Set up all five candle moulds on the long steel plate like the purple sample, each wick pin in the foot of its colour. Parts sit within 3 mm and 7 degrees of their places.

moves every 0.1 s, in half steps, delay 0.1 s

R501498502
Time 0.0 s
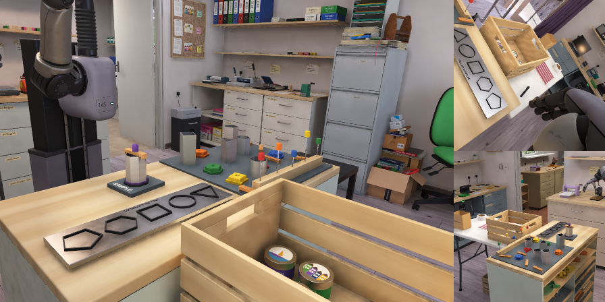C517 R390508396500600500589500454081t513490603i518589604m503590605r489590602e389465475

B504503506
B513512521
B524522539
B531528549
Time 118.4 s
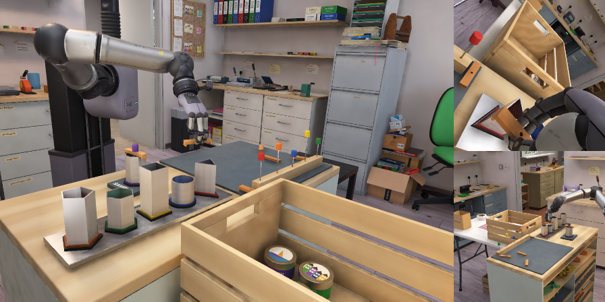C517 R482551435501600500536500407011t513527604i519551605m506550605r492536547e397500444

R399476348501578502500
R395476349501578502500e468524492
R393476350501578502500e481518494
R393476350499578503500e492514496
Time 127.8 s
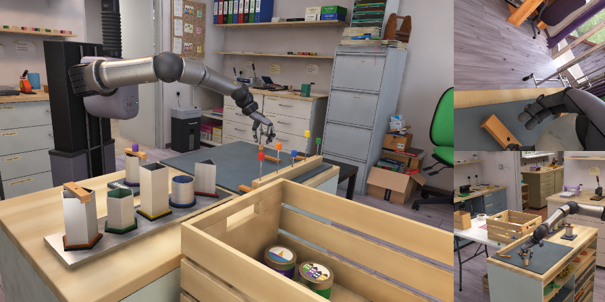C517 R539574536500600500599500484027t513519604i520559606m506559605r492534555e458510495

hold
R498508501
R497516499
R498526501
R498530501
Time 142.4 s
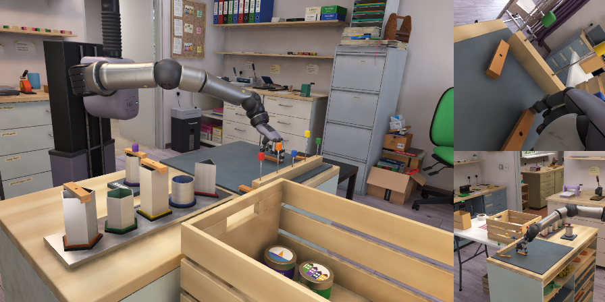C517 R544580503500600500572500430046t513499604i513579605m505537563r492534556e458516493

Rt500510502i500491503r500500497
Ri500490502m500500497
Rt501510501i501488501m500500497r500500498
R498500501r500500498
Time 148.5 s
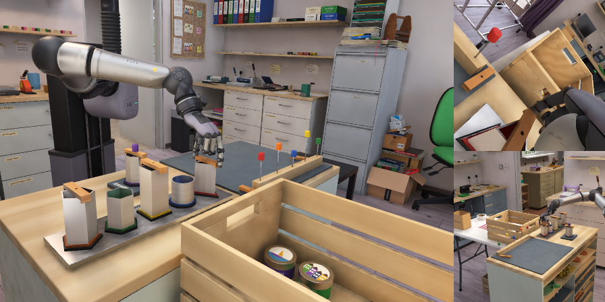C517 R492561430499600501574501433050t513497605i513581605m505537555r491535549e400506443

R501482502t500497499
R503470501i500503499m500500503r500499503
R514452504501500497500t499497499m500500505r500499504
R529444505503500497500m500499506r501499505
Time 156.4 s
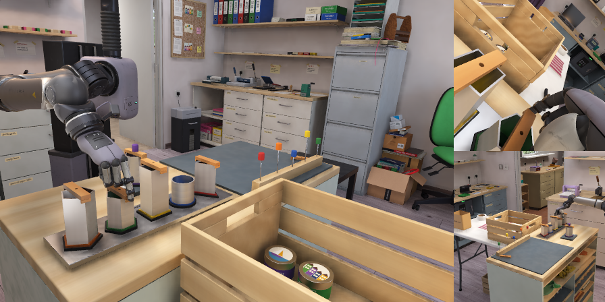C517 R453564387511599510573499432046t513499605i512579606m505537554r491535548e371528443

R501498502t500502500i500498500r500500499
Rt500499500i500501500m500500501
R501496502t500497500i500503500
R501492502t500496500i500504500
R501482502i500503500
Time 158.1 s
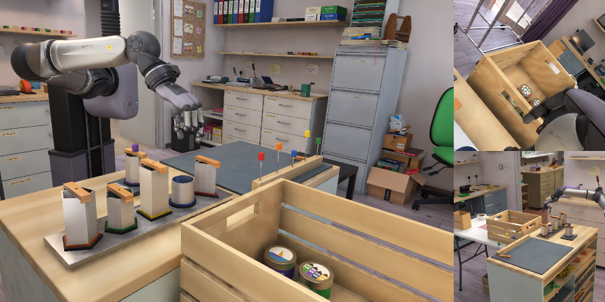C517 R489542414508600506582497443021t513515605i513563605m505536562r491534555e393507442

R646506616494482502500t500501500i500499500e626458532
R647506618494482502500t500504499i500496499r500500499e632464542
R647506618494482502500t500502500i500499500r499500500e638474553
R647506618494482502500t500504499i500496499e640486565
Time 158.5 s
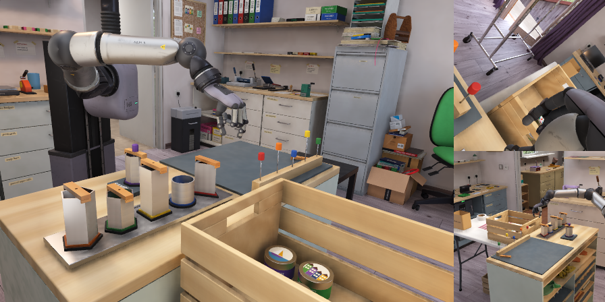C517 R512543432505600503588497452016t513519604i513559605m505536562r492534555e414501448

R644506614494482502500t500507499i501493499m500500498r500500498
R630506606496484501500t499500500i500501500m500501500r500500501
R613506593496486501500r500500501
R582512568i499504501
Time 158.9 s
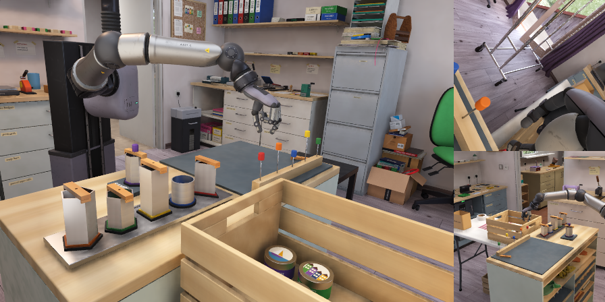C517 R535545450503600501592497461015t512521604i513559605m505537562r491534556e434501460

R551520546498494501500m500500501
R525522523t500499500
R510518511
hold
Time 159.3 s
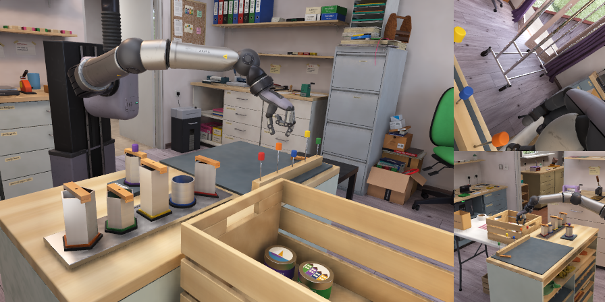C517 R540548454503600500593497462016t512520604i513559605m505537562r491534556e441504466

hold
R499500503
hold
hold
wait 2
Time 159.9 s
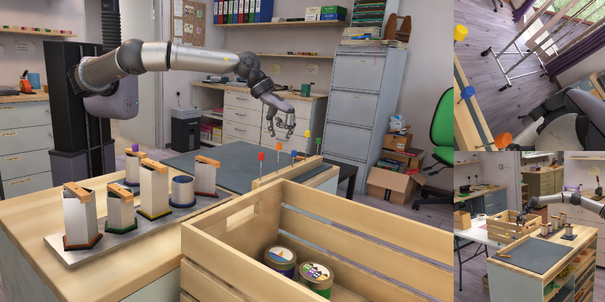C517 R540548454503600500593497462016t512520604i513559605m505537562r491534556e441504466

hold
R497496503
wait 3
R499508504
R499518504
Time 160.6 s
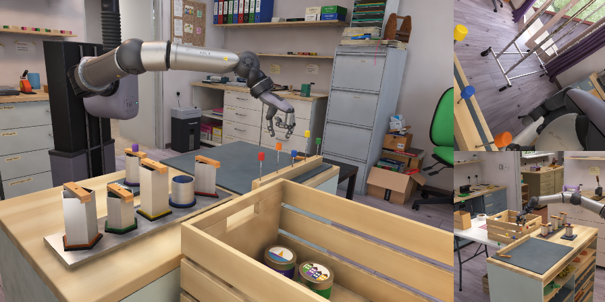C517 R539548454503600500593497462016t512520604i513559605m505537562r491534556e441504466

R499532504
R499538503
R499532503
R499522503t500504500i500495500
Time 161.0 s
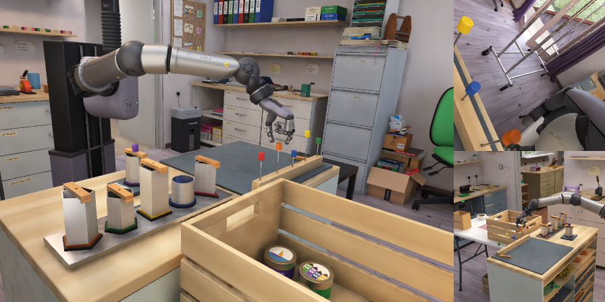C517 R540554454503600500593497462016t512520604i513559605m505537562r491534556e441505465

R499512503
R497508503t500504500i500494500
Rt500504500i500494500
Ri500494500
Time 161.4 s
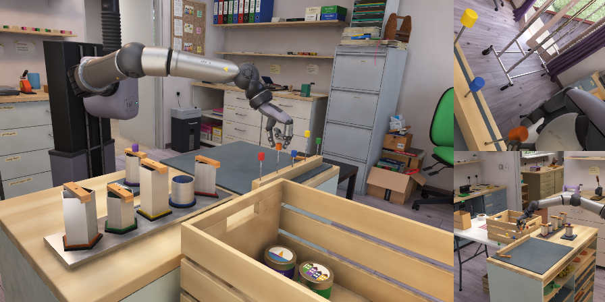C517 R539556454503600500593497462008t512524604i513553606m505537562r491534556e441506465

R499498503t500503500i501494500
Rt500501500i500497499
Rt501505499i501494498m500500499r500500499
Rt501510497i502490496m500500497r500500497
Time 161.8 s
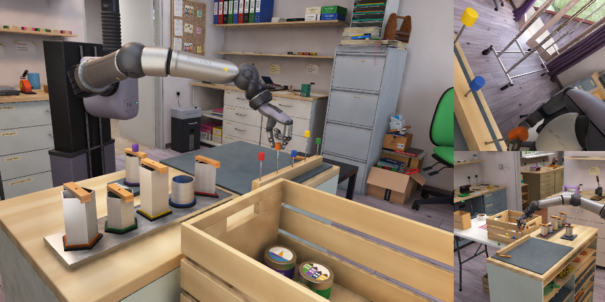C517 R539556454503600500593497462006t512525605i513550606m505537562r491534556e441506465

R499496503
R499484503t501511497i502490497m500500497
R499470503m500500497r500500498e497498499
R499446504i501490497r500500498
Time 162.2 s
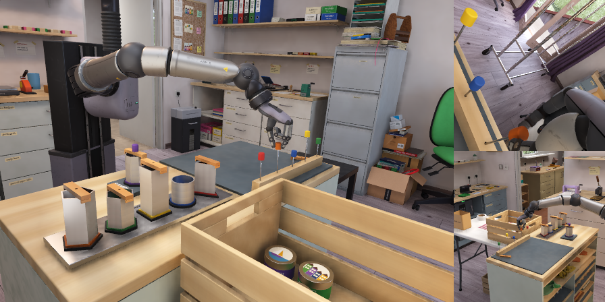C517 R540555454503600500593497462005t513526604i514549606m506537558r491534552e441506465

R497424503m500500497r500500498
R494396500
R488374496500504500500m500500498r500500498
R468364479500514500500m500500498
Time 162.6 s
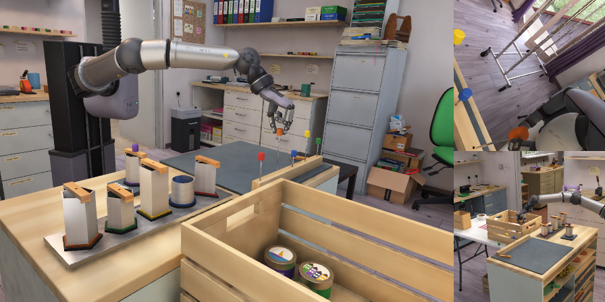C517 R539538453503600500592497461005t512526604i513549606m506537555r491534550e441501467

R445366461500526500500
R413390434500542500500m500500498r500501498e438444472
R387420415501554502500e418452456
R370452400503564501500e404464446
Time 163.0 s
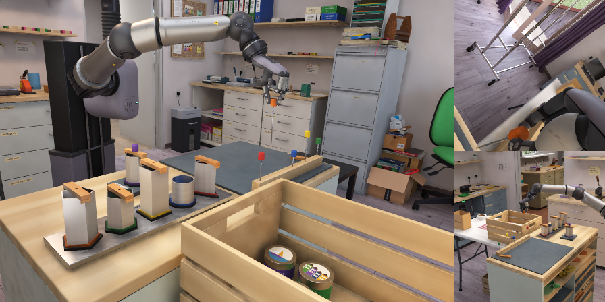C517 R528523445503600500584497445005t512526604i513549606m506537553r491535548e433492464

R361470392503568501500e400472447
R358480389501572502500t502510497m500501499r500501499e402482453
R358484389501572502500
R358486389501572502500
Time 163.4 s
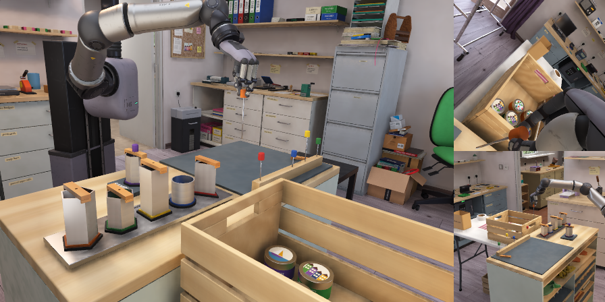C517 R506519427503600500558499418005t513526604i513549606m506538552r491536547e417489456

R358486389501572502500
R356486390501572502500
R356486390501570504500e440510478
R356486390501570504500e449514479
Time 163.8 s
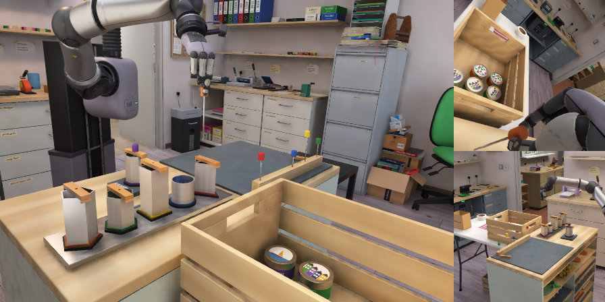C517 R484517409502600500522500403005t513526604i513549606m506538552r491536547e406489452

R358486389501572504500
R358486389501572502500
R358486389499572503500
R361486392499568503500
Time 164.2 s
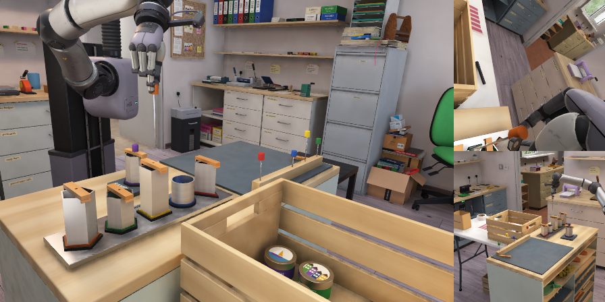C517 R459515388501600500479501402005t513526604i513549606m506538552r491536547e400490449

R370492400499564503500
R389510415499554503500
R412532432499544503500
R441550456499530503500
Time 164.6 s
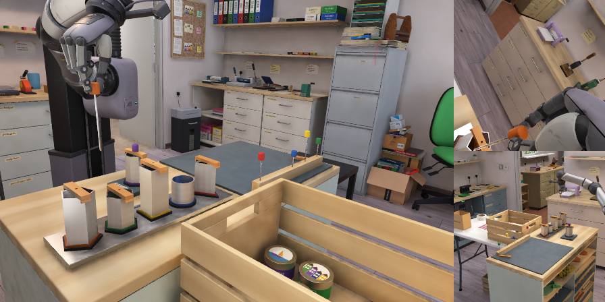C517 R444516376501600500454501411005t513526604i513549606m506538552r491536547e401492448

R465558476e484530484
R484548491e482526485
R493534498
R499520503
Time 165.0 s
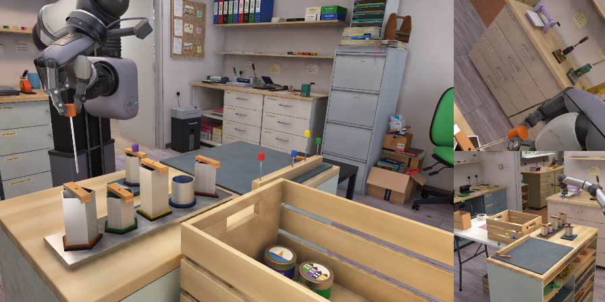C517 R439524372500600500447500415005t513526604i513549606m506538552r491536547e399496446

R501514504
Rt500510497
hold
R499500503
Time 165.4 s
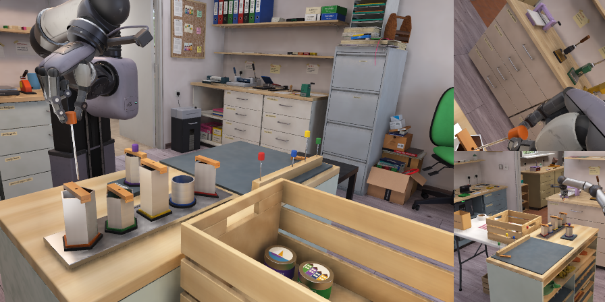C517 R439526373500600500447500415005t513526604i513549606m506538552r491536547e398497446

hold
hold
R499502503498500501500
R499508503496500501500
R497512503494500502500
